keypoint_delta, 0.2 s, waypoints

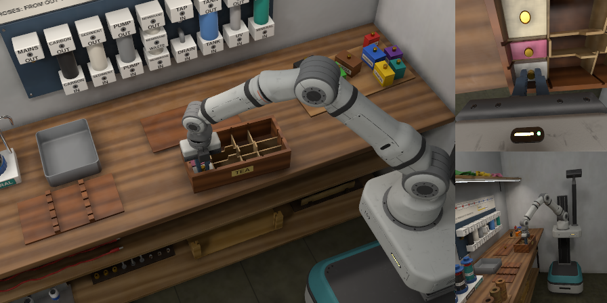R -117 1381 1044, 1 100 0, 95 -1 30, 14. Base. Camera 1463, -2 78 62, 100 3 0

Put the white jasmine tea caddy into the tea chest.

R500505500507500501493500497 B500500500
